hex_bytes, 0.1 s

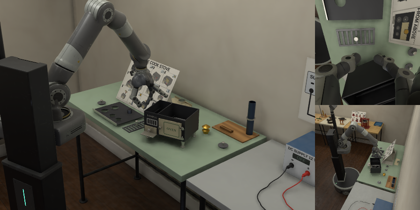R -73 909 2066, 4 99 9, 83 -9 55, 28, tips 0 -27 176, 30 123 158, 0 24 178, -30 123 159. Base. Camera 1057, 0 41 91, 100 0 0

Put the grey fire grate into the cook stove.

8317A18897FF7E47B9CE0800800800800800800800800800800800800800800800
